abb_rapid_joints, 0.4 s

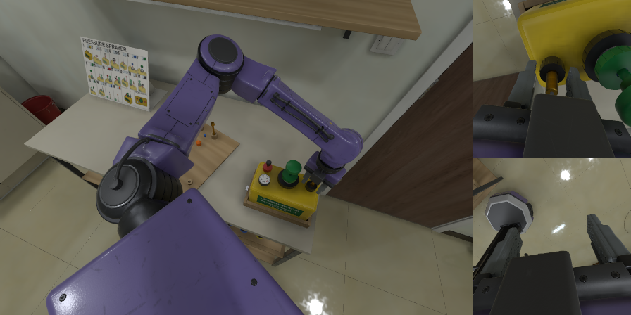R joints 153 6 -54 79 48 -96 -26, 416 -568 465, 0 0 -100, 0 -100 0, 94. L joints 106 30 59 104 -59 -77 -86, 471 95 177, 1 0 -100, -6 100 0, 44. Torso joints 824. Base. Head 48 56. Camera 98 53 748, 37 42 -83, 74 -67 0
T_ROB_R: MoveAbsJ [152.6,5.9,-53.7,79.3,47.6,-95.6,-26.2], vmax, fine, tool0;
T_ROB_R: g_MoveTo 94.0;
T_ROB_L: MoveAbsJ [106.4,29.6,59.5,103.6,-59.1,-77.4,-86.3], vmax, fine, tool0;
T_ROB_L: g_MoveTo 44.1;
Set_torso [823.6];
Set_base [0.0,0.0,0.0];
Set_head [48.1,56.0];

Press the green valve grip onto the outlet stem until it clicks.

T_ROB_R: MoveAbsJ [152.6,5.9,-53.7,79.4,47.6,-95.5,-26.3], vmax, fine, tool0;
T_ROB_L: MoveAbsJ [112.9,27.2,54.4,104.2,-54.6,-73.5,-47.1], vmax, fine, tool0;
Set_base [-0.1,0.0,0.0];
